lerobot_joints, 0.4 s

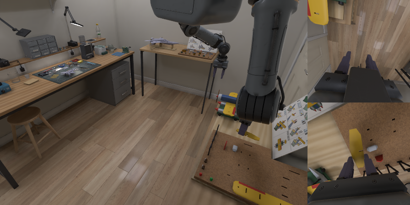R joints -16 18 -20 95 -34 -70 -55, 268 -192 936, 0 0 -100, -93 -36 0, 33. L joints 38 14 -21 36 -51 -59 -92, 565 274 991, 0 0 -100, -53 85 0, 48. Torso joints 757. Base. Camera -459 -547 1534, 41 73 -55, 87 -49 1
{"right_j1.pos": -16.0, "right_j2.pos": 18.3, "right_j3.pos": -19.8, "right_j4.pos": 95.1, "right_j5.pos": -33.7, "right_j6.pos": -70.3, "right_j7.pos": -54.7, "right_grip.pos": 35, "left_j1.pos": 38.2, "left_j2.pos": 14.2, "left_j3.pos": -21.5, "left_j4.pos": 35.9, "left_j5.pos": -51.4, "left_j6.pos": -58.9, "left_j7.pos": -91.9, "left_grip.pos": 51, "t1.pos": 757.1, "forward.pos": 0.0, "left.pos": 0.0, "turn_left.pos": 0.0}

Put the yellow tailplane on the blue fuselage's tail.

{"right_j1.pos": -2.2, "right_j2.pos": 14.8, "right_j3.pos": -22.6, "right_j4.pos": 86.2, "right_j5.pos": -48.4, "right_j6.pos": -72.6, "right_j7.pos": -69.6, "right_grip.pos": 32, "left_j1.pos": 38.3, "left_j2.pos": 14.2, "left_j3.pos": -21.4, "left_j4.pos": 35.8, "left_j5.pos": -51.5, "left_j6.pos": -59.0, "left_j7.pos": -91.9, "left_grip.pos": 51, "t1.pos": 756.9, "forward.pos": 0.0, "left.pos": 0.1, "turn_left.pos": 0.0}
